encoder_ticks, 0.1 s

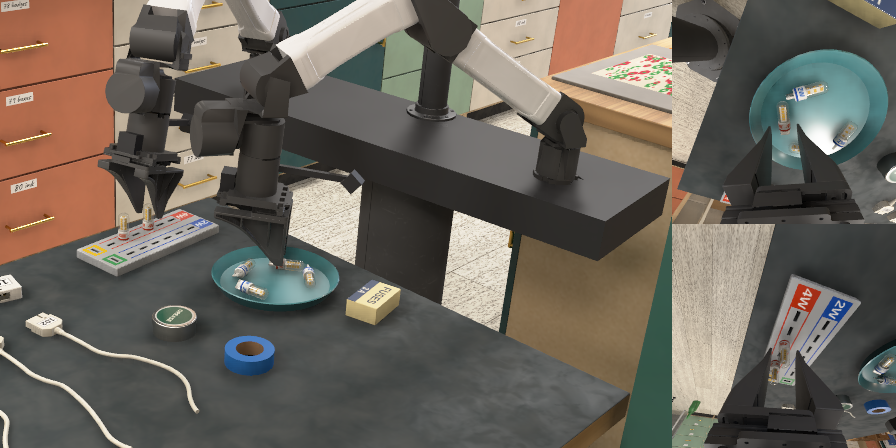R joints 22 52 68 44 92 8, 522 -117 46, 28 7 -96, -24 97 0, 32. L joints 29 57 63 57 89 -27, 469 90 29, 4 -4 -100, 83 56 1, 34. Camera 1528 945 697, -74 -53 -41, -61 79 8
2295,2637,2825,2543,3098,2136,32,2382,2696,2759,2698,3063,1746,34

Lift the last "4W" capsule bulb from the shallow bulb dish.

2295,2634,2796,2591,3098,2136,32,2379,2699,2779,2672,3061,1746,34
